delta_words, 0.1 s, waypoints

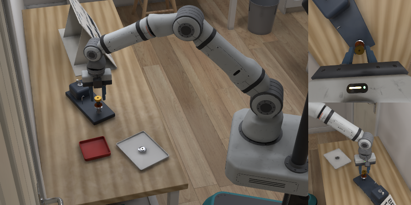R -207 1261 1579, -1 100 0, 98 1 18, 35. Camera 1356, 1 63 78, 100 -1 0

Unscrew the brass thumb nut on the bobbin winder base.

R left 1 cw 18
